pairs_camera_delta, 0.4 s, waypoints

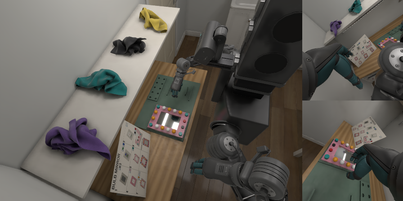R 194 -55 1271, 11 54 83, -52 74 -41, 42, tips 15 18 124, 24 75 125, 6 75 125, -10 40 66. L 214 252 617, 11 53 84, 93 25 -28, 96, tips 15 12 123, 21 -106 124, 4 -106 125, -13 -107 122. Base. Camera 1250, -11 -54 -84

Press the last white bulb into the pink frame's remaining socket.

R: position x=+1 y=-2 z=-1 rotation rx=+0.3 ry=-0.2 rz=-0.5 grip=-1 thumb thumb_x=+0 thumb_y=+0 thumb_z=+0 middle middle_x=+0 middle_y=+0 middle_z=+0 ring ring_x=+0 ring_y=+0 ring_z=+0 | L: rotation rx=-0.1 ry=+0.0 rz=+0.0
